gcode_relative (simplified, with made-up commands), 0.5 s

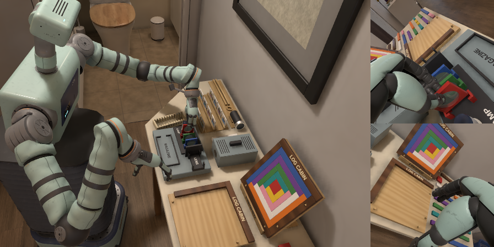R 458 -297 259, 0 0 -100, 100 0 0, 81, tips 13 -10 103, 18 89 104, 3 90 105. L 560 67 116, -7 -9 -99, -31 95 -6, 2, tips 12 -32 104, 17 -46 105, 3 -47 105. Base. Camera 553 -830 1013, -1 71 -71, 100 5 5

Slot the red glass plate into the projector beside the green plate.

T2 G91 G1 X1.8 Y0.9 Z-8.2 A0.7 B-1.3 C0.0 S0.0
